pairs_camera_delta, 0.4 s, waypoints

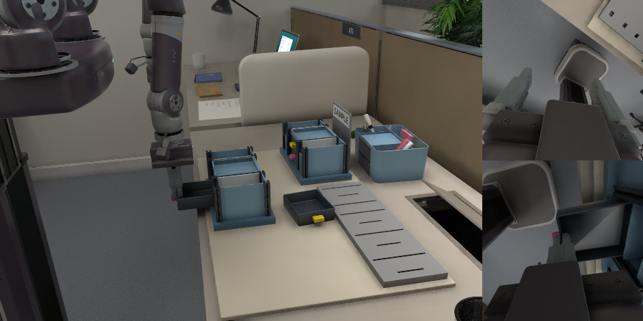R -155 73 1076, 6 92 38, 99 -11 11, 2. L -234 -160 1343, 5 93 38, 49 31 -82, 94. Base. Camera 534, -5 -92 -39

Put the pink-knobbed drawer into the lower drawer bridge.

R: position x=+19 y=-2 z=+2 rotation rx=+0.0 ry=+0.0 rz=-0.1 grip=-2 | L: position x=+0 y=+0 z=+0 | base forward=+0 left=+0 turn_left=+0.0
